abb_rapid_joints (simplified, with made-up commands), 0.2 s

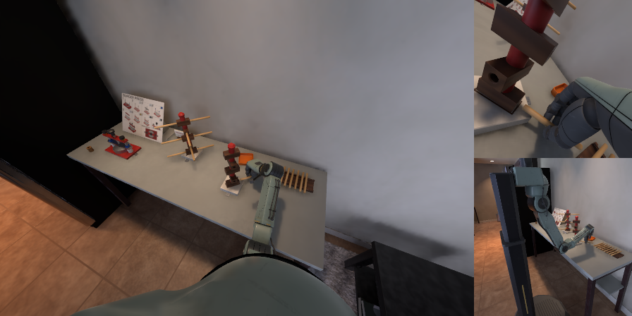R joints -6 20 92 28 -76 -36, 674 183 43, 8 13 -99, 71 69 14, 7, tips 19 40 149, 31 66 150, 8 66 150, -14 51 67. Torso joints 596. Base. Head 23 46. Camera 104 32 798, 64 27 -72, 39 -92 0
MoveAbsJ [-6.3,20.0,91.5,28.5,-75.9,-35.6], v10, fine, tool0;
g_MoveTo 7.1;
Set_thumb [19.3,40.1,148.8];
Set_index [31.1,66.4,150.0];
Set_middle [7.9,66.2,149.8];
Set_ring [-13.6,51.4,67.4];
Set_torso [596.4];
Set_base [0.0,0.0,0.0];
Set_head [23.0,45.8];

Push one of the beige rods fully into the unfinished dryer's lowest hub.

MoveAbsJ [-6.4,20.0,91.6,28.4,-75.9,-35.4], v10, fine, tool0;
g_MoveTo 0.0;
Set_thumb [20.6,53.1,144.8];
Set_index [29.8,60.5,148.0];
Set_middle [7.4,60.7,147.2];
Set_ring [-13.6,51.0,67.6];
